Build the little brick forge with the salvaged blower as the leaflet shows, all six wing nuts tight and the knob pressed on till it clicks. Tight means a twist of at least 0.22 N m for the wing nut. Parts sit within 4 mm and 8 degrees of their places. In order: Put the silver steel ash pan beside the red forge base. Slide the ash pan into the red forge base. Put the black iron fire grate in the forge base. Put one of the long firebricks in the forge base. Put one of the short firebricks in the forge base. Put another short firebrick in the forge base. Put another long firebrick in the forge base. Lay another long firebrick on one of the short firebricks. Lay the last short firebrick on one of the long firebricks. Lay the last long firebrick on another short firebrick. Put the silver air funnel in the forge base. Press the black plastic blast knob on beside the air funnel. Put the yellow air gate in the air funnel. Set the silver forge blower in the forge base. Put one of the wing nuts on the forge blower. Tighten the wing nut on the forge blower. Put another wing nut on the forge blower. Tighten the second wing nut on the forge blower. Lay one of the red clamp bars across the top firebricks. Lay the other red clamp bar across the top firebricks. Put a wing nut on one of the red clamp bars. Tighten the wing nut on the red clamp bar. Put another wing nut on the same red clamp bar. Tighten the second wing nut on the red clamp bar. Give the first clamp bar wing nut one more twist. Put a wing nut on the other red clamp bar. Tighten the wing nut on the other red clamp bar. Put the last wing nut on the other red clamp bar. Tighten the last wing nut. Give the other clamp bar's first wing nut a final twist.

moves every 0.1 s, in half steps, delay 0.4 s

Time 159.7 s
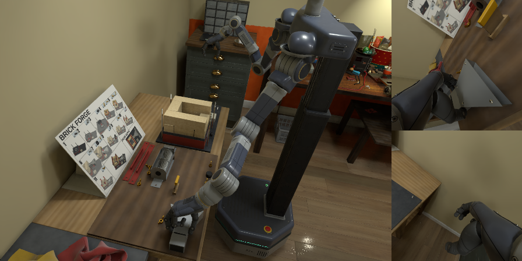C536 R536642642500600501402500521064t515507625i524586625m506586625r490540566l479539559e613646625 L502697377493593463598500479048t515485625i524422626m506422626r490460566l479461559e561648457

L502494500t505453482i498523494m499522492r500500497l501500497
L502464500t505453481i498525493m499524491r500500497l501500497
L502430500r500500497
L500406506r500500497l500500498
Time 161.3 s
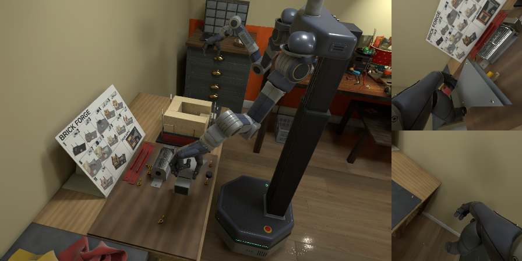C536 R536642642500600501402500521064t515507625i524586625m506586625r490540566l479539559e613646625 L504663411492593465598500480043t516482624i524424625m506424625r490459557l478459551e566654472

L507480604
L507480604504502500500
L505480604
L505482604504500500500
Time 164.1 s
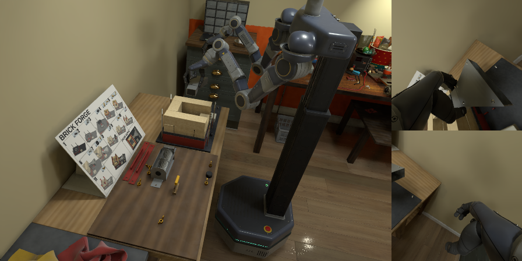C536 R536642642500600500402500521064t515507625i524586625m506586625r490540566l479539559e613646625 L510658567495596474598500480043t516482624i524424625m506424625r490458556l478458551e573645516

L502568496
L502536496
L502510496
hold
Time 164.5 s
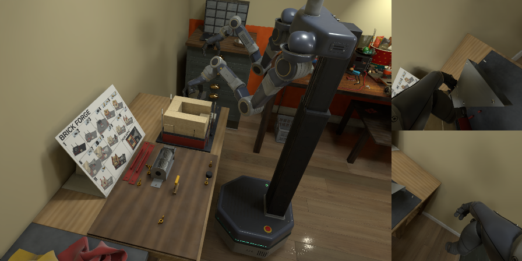C536 R536642642500600500402500521064t515507625i524586625m506586625r490540566l479539559e613646625 L510681568495596474598500479043t516482624i524424625m506424625r490458556l478458551e577650510

hold
hold
hold
hold
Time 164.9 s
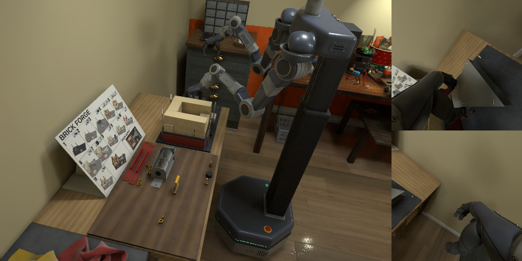C536 R536642642500600500402500521064t515507625i524586625m506586625r490540566l479539559e613646625 L510688568494597475598500479043t516482624i524424625m506424625r490458556l478458551e578652508

L502496496
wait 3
L504500498494500498500
L506504498488500497500
L502506496489500491500
L493508492493502484500
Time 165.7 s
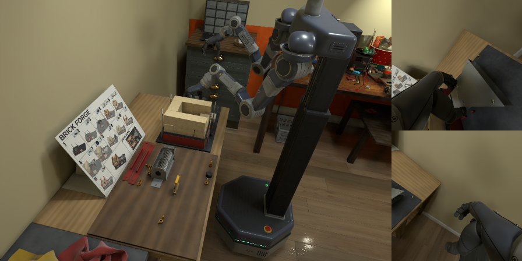C536 R536642642500600500402500521064t515507625i524586625m506586625r490540566l479539559e613646625 L510688568494597475598500479043t516482624i524424625m506424625r490458556l478458551e578652508

L491512491495500482500
L491512491497500482500
L495512492499500488500
L498512494500500496500
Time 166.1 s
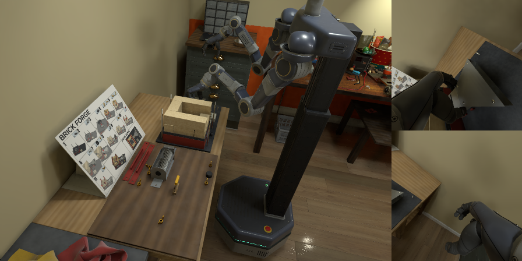C536 R536642642500600500402500521064t515507625i524586625m506586625r490540566l479539559e613646625 L511689567498595468598495480043t516482624i524424625m506424625r490458556l478458551e577650510

L498508494
L494502496
L496500496
L498500496502500502500
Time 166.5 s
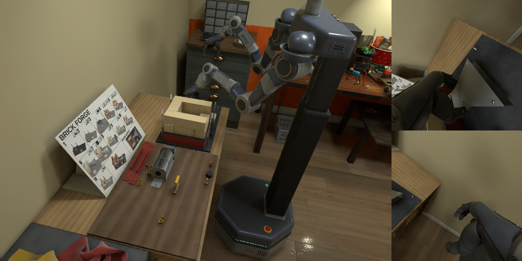C536 R536642642500600500402500521064t515507625i524586625m506586625r490540566l479539559e613646625 L509692566509593465596483480043t516482624i524424625m506424625r490458556l478458551e574648513

L502504496503500508500
L506508494503500514500
L508506493505500516500
L508504495505500514500
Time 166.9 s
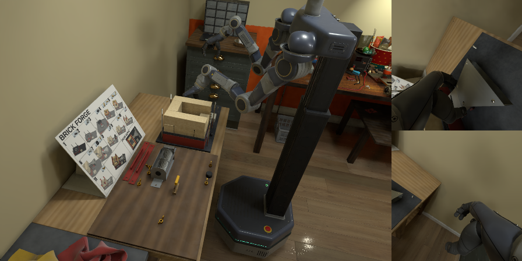C536 R536642642500600500402500521064t515507625i524586625m506586625r490540566l479539559e613646625 L508694565509593465596483480043t516482624i524424625m506424625r490458556l478458551e573648513

L508502497503500512500
L508500497503500510500
L506500498502502506500
hold
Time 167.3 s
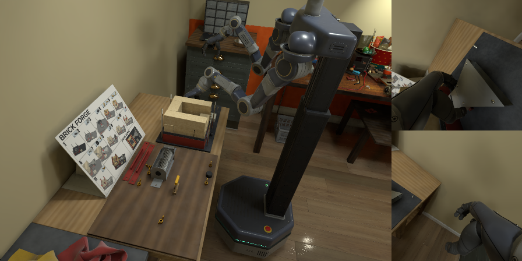C536 R536642642500600500402500521064t515507625i524586625m506586625r490540566l479539559e613646625 L508695564502594467597491480043t516483624i524425625m506425625r490458556l478458551e576650509

L502498496500500500500
hold
Lt502463488i498518496m499519494r500499500
Lt501487498i499506499m500507499r500499500
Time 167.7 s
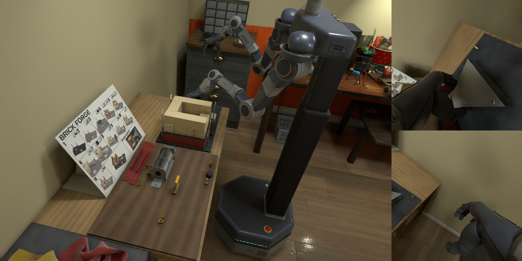C536 R536642642500600500402500521064t515507625i524586625m506586625r490540566l479539559e613646625 L509696564495595469598498479043t516483624i524425625m506424625r490458556l478458551e578652507

Lt500501500i500499500m500499500r500501500
Lt500502500i500498500m500498500r500501500
Lt500502500i500497500m500497500
Lt500503500i500496500m500496500
L502500498t500512499i500489500m500489500r500500503l501502502
Lt499508499i500492500m500491500r500501504l500501503
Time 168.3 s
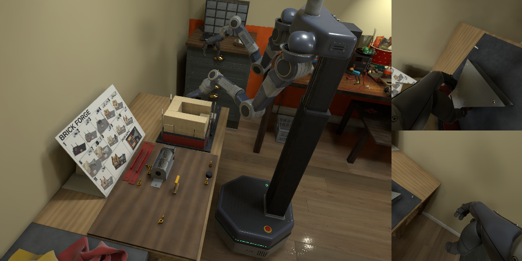C536 R536642642500600500402500521064t515507625i524586625m506586625r490540566l479539559e613646625 L509696564495595469598498479047t516485625i524423625m506423625r490458556l478458551e578652506

Lt499504500i500496500m500496500r500501507l501502505
Ll500501503
Lr500501504
Lt500499500r500500502l500500502
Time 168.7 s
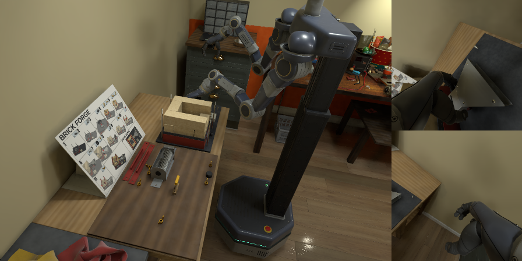C536 R536642642500600500402500521064t515507625i524586625m506586625r490540566l479539559e613646625 L509696564495595469598498479062t516492624i524415626m506415625r490458558l478459552e578652506

Lr500500502
Lr500500502
Ll501500502
hold
R502500498 L502500498
Re503494492 Le504486506
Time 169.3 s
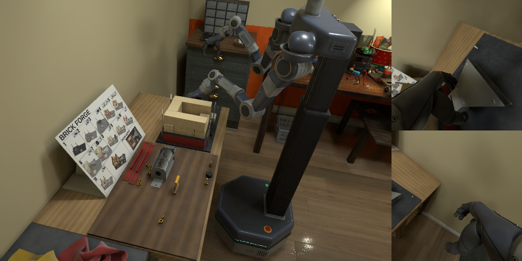C536 R536642642500600500402500521064t515507625i524586625m506586625r490540566l479539559e613646625 L509696564495595469598498479064t515493624i524414626m506414625r490460565l478460558e578652506

Re507488484 Le504476504
Re509486479 L502500498e500470502
Re511484477 Le498468500
Re510480475 Le498462502
Re510478473 Le496460502
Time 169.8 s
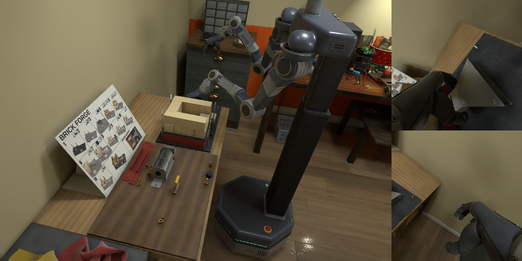C536 R536642642500600500402500521064t515507625i524586625m506586625r490540566l479539559e613645624 L509696564495595469598498479064t515493624i524414626m506414625r490460566l479461559e579652507

Re510478475 Le496460504
Re509478477 Le496462504
Re507480480 L502498498e496466504
R502498498e505484486 Le496472504
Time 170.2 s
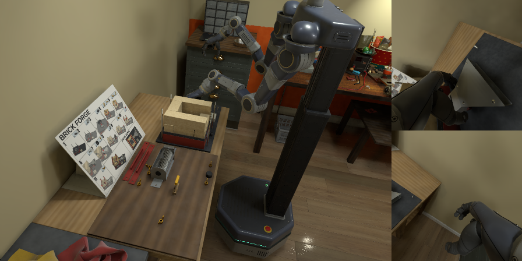C536 R536642642500600500402500521064t515507625i524586625m506586625r490540566l479539559e616642619 L509696564495595469598498479064t515493624i524414626m506414625r490460566l479461559e579644507

R502496498e503488492 L500496498
Re500494496
hold
L502498498
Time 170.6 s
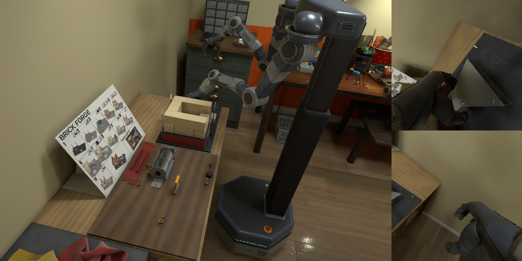C536 R536642642500600500402500521064t515507625i524586625m506586625r490540566l479539559e618637614 L509697564495595469598498479064t515493624i524414626m506414625r490460566l479461559e579636507

hold
hold
L502492498
L502464498
L502434498
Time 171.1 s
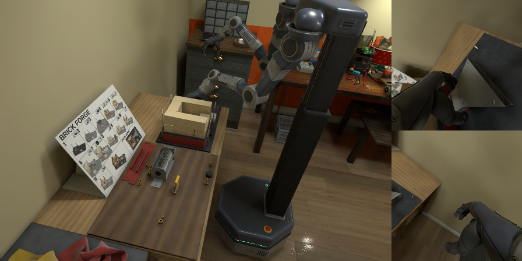C536 R536642642500600500402500521064t515507625i524586625m506586625r490540566l479539559e618635612 L509696564495595469598498479064t515493624i524414626m506414625r490460566l479461559e578634507

L502410498
L504398496
L503394486500498500500
L504400470500496500500
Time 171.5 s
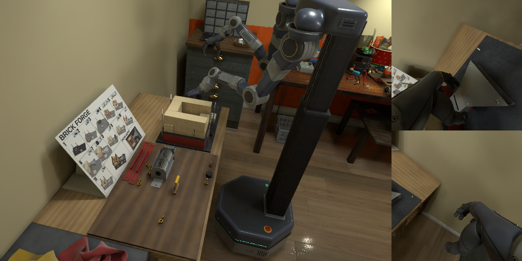C536 R536642642500600500402500521064t515507625i524586625m506586625r490540566l479539559e618635612 L509691564495595469598499479064t515493624i524414626m506414625r490460566l479461559e579634507

L506422441504492500500
L510444415506488500500
L513468399506486500500
L513486391506484500500
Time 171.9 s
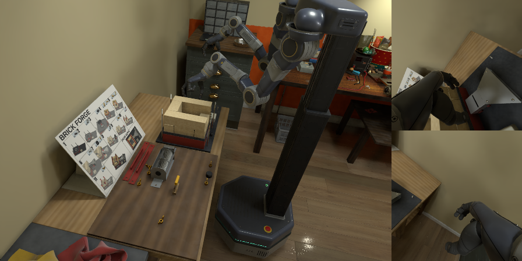C536 R536642643500600500402500521064t515507625i524586625m506586625r490540566l479539559e618635612 L510669562495595470598499480064t515493624i524414626m506414625r490460566l479461559e579634506

L513492389508484499500
L513492391508484499500
L513492391508486499500
L513494391508486499500
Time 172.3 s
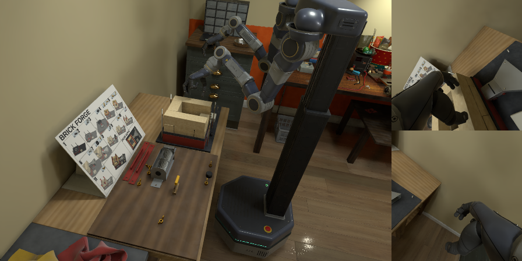C536 R536642642500600500402500521064t515507625i524586625m506586625r490540566l479539559e618635612 L512659544497597474599500488064t515493624i524414626m506414625r490460566l479461559e583638498

L513492391508484499500
L513492391508484499500
L511492391508484501500
L509492391506486502500
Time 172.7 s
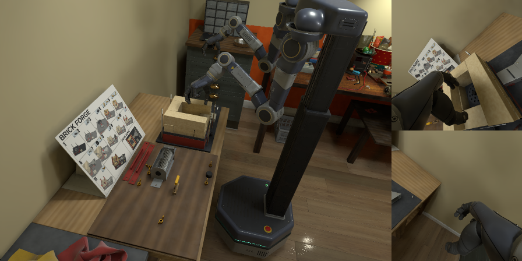C536 R536642642500600500402500521064t515507625i524586625m506586625r490540566l479539559e618635612 L515657520500598481600500500064t515493624i524414626m506414625r490460566l479461559e592642485

L509492391506486502500
L509492391508484501500
L509492391508484503500
L511494391508486503500
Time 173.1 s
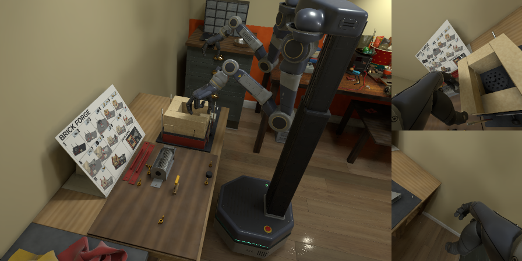C536 R536642642500600500402500521064t515507625i524586625m506586625r490540566l479539559e618635612 L517655497502599487599500512064t515493624i524414626m506414625r490460566l479461559e602643475

L513500393508486501500
L517510397506486502500
L522540412506488502500e540490493
L528568434504490502500e561482482
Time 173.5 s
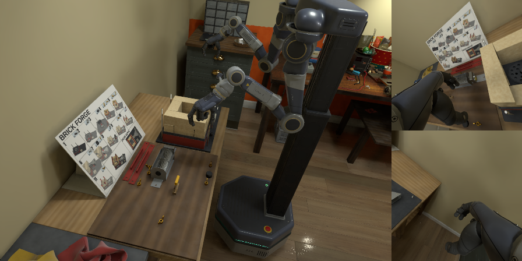C536 R536642642500600500402500521064t515507625i524586625m506586625r490540566l479539559e618635612 L519654473501600494597500523064t515493624i524414626m506414625r490460566l479461559e610641472

L531586458502494502500e571476477
L532596476
L531602486
L528600492
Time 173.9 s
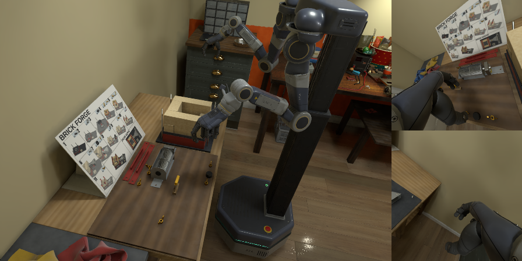C536 R536642642500600500402500521064t515507625i524586625m506586625r490540566l479539559e618635612 L523660453501600499595500532064t515493624i524414626m506414625r490460566l479461559e616640473

L518586497
L510568499
L506540500
hold
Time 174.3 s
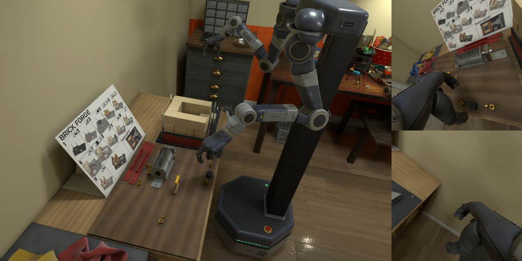C536 R536642642500600500402500521064t515507625i524586625m506586625r490540566l479539559e618635612 L529681448500600500594500534064t515493624i524414626m506414625r490460566l479461559e630635469

hold
hold
L498516498t500495500i500504500m500504500
L496532496m500505500
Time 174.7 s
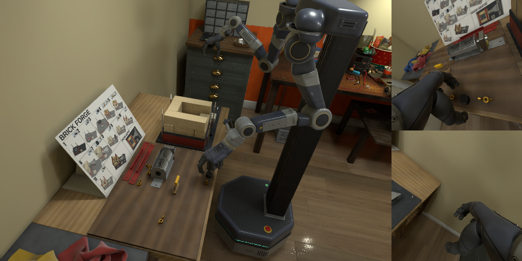C536 R536642642500600501402500521064t515507625i524586625m506586625r490540566l479539559e618635612 L531694448500600500594500534064t515493624i524414626m506414625r490460566l479461559e632633469

L498534498t500495500i500505500m500505500
L500528500t500495500i500505500m500505500
L500516500t500496500i500505500m500504500
Li500502500m500502500
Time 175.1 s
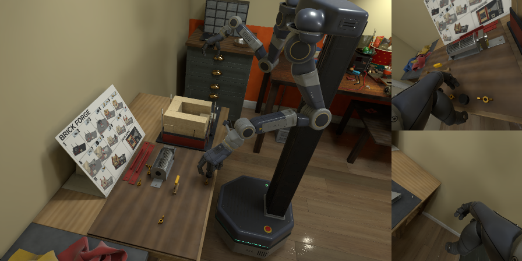C536 R536642642500600500402500521064t515507625i524586625m506586625r490540566l479539559e618635612 L531696448500600500594500534060t515491624i524416626m506416625r490460566l479461559e632634469

Lt501482498i499509499m500508499r500500498l500500499
Lt500495500i500503500m500502500r500500499l500501500
Lt501484497i499509499m500508498r500500498l500500499
Lt500508501i501496500m500497501r500500501l500500501
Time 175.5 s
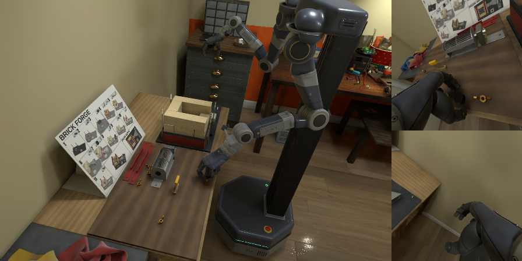C536 R536642642500600501402500521064t515507625i524586625m506586625r490540566l479539559e618635612 L530701448500600500594500534049t515485624i524422626m506422625r490460566l479461559e630635469

hold
L502500500
Lm500498500
hold
